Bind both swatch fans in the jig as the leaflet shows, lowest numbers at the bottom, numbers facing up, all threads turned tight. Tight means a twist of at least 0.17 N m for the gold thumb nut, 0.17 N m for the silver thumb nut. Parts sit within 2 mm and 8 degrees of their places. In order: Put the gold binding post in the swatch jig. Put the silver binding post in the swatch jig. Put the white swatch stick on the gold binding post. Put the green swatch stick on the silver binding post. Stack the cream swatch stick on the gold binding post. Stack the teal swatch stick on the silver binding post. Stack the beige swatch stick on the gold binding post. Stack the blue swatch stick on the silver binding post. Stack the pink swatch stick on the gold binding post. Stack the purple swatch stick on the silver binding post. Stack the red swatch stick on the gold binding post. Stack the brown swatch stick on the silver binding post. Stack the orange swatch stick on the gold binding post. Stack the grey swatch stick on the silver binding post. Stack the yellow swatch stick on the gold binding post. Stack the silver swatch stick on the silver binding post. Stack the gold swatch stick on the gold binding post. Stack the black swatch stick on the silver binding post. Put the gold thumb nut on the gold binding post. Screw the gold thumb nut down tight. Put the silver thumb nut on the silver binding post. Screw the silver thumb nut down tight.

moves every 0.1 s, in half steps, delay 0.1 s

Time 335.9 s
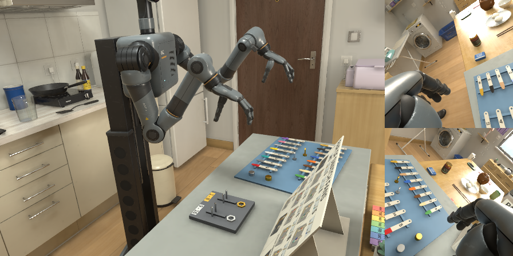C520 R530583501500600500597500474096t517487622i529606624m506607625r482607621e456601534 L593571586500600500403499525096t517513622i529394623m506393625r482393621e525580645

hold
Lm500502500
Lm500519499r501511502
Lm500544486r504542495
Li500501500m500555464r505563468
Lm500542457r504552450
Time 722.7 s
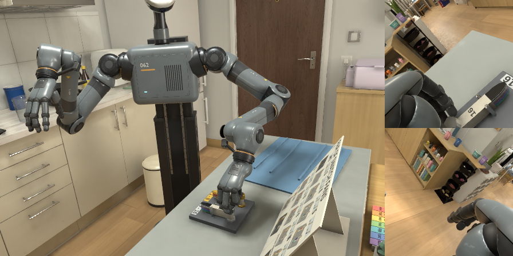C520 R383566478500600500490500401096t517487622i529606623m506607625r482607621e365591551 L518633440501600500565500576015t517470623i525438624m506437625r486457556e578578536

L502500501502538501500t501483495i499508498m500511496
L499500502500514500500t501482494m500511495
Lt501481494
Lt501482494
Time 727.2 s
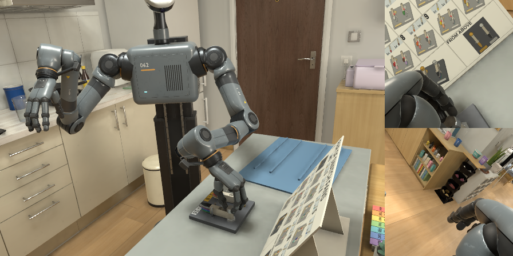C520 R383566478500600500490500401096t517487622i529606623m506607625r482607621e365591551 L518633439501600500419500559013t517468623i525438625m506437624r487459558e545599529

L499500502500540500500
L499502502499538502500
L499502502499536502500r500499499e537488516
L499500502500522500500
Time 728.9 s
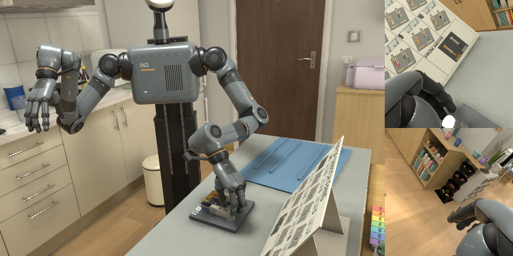C520 R383566477500600500490500401096t517487622i529606623m506607625r482607621e365591551 L518633440500600500445500583033t517478623i526428624m506427624r487459560e556597534

Li500499500r500501505
Lm500501500r500501504
Lm500501500r500500503
hold
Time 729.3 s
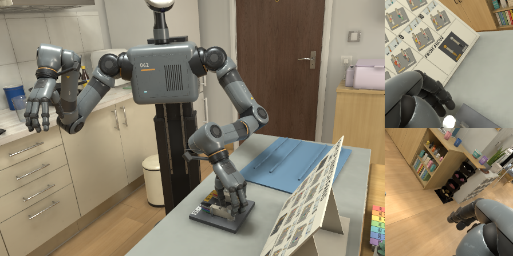C520 R383566478500600500490500401096t517487622i529606623m506607625r482607621e365591551 L518633440500600500445500583040t517482624i526425624m506425625r487460566e556597534

Lr500500501
hold
L499498502
L499496502
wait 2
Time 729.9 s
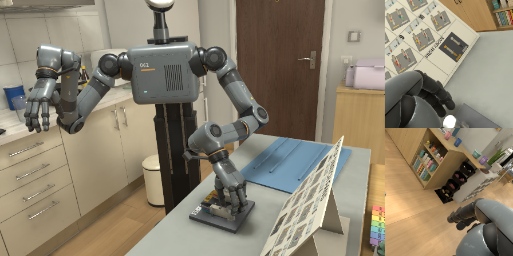C520 R383566478500600500490500401096t517487622i529606623m506607625r482607621e365591551 L518632440500600500445500583039t517482624i526425624m506425625r487460567e556597534

hold
L502500501500544500500
L501498503500582500500
L503496503500562500500
hold
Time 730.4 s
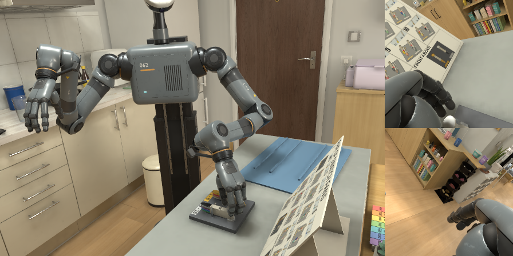C520 R383566477500600500490500401096t517487622i529606623m506607625r482607621e365591551 L518632440501600500472500596039t517482624i526425624m506425625r487460567e563594537

L498500499499504502500
R496502499
hold
hold
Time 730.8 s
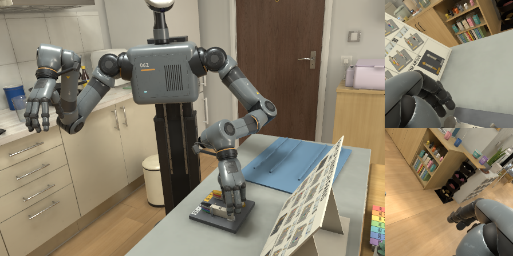C520 R383566477500600500490500401096t517487622i529606623m506607625r482607621e365591551 L518632440500600500482500598039t517482624i526425624m506425625r487460567e565593538

hold
L502502501
L503502503
hold
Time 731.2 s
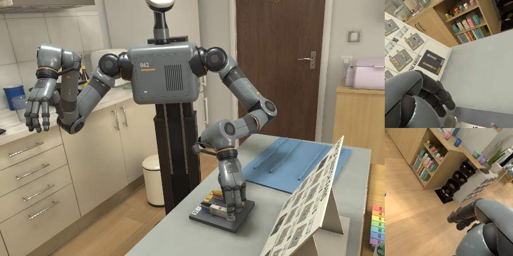C520 R383566478500600500490500401096t517487622i529606623m506607625r482607621e365591551 L518632440500600500481500598039t517482624i526425624m506425625r487460567e566593539

hold
hold
L499500497t500494500i500504500m500505500
L499502497
